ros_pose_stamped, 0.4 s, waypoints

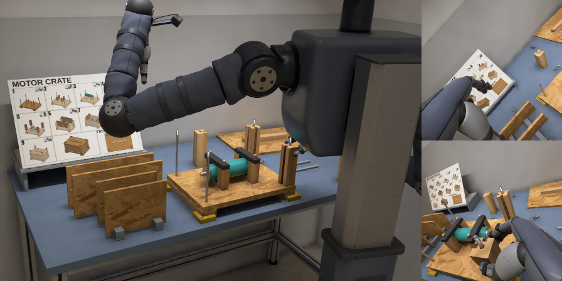R 408 -47 170, -21 82 -54, 97 25 0, 33, tips 15 21 124, 24 67 125, 6 70 125, -10 42 56, -22 42 51. L 427 446 423, 0 0 -100, -100 0 0, 96, tips 15 12 123, 23 -106 124, 6 -106 125, -10 -40 66, -22 -39 60. Base. Camera -944 597 737, 91 -24 -35, -24 -97 4
right_pose: {position: {x: 0.4077, y: -0.0471, z: 0.1696}, orientation: {x: -0.537, y: -0.693, z: -0.294, w: 0.382}}
right_gripper: {position: 0.0329}
right_thumb: {thumb_x: 0.0153, thumb_y: 0.0208, thumb_z: 0.1244}
right_index: {index_x: 0.0238, index_y: 0.0671, index_z: 0.1250}
right_middle: {middle_x: 0.0059, middle_y: 0.0703, middle_z: 0.1247}
right_ring: {ring_x: -0.0098, ring_y: 0.0425, ring_z: 0.0558}
right_little: {little_x: -0.0222, little_y: 0.0421, little_z: 0.0505}
left_pose: {position: {x: 0.4272, y: 0.4457, z: 0.4230}, orientation: {x: 0.707, y: -0.707, z: 0.000, w: 0.000}}
left_gripper: {position: 0.0960}
left_thumb: {thumb_x: 0.0151, thumb_y: 0.0123, thumb_z: 0.1230}
left_index: {index_x: 0.0232, index_y: -0.1055, index_z: 0.1243}
left_middle: {middle_x: 0.0059, middle_y: -0.1062, middle_z: 0.1253}
left_ring: {ring_x: -0.0098, ring_y: -0.0403, ring_z: 0.0662}
left_little: {little_x: -0.0216, little_y: -0.0386, little_z: 0.0595}
base: {forward: 0.0000, left: 0.0000, turn_left: 0.000}

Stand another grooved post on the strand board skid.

right_pose: {position: {x: 0.4078, y: -0.0470, z: 0.1665}, orientation: {x: -0.537, y: -0.693, z: -0.293, w: 0.381}}
right_gripper: {position: 0.0192}
right_thumb: {thumb_x: 0.0152, thumb_y: 0.0218, thumb_z: 0.1244}
right_index: {index_x: 0.0237, index_y: 0.0661, index_z: 0.1250}
right_middle: {middle_x: 0.0059, middle_y: 0.0693, middle_z: 0.1247}
right_ring: {ring_x: -0.0099, ring_y: 0.0423, ring_z: 0.0561}
right_little: {little_x: -0.0217, little_y: 0.0417, little_z: 0.0508}
left_pose: {position: {x: 0.4453, y: 0.4299, z: 0.4067}, orientation: {x: 0.713, y: -0.701, z: 0.000, w: 0.000}}
left_gripper: {position: 0.0809}
left_thumb: {thumb_x: 0.0151, thumb_y: 0.0003, thumb_z: 0.1240}
left_index: {index_x: 0.0232, index_y: -0.0905, index_z: 0.1253}
left_middle: {middle_x: 0.0059, middle_y: -0.0942, middle_z: 0.1253}
left_ring: {ring_x: -0.0098, ring_y: -0.0405, ring_z: 0.0662}
left_little: {little_x: -0.0214, little_y: -0.0386, little_z: 0.0595}
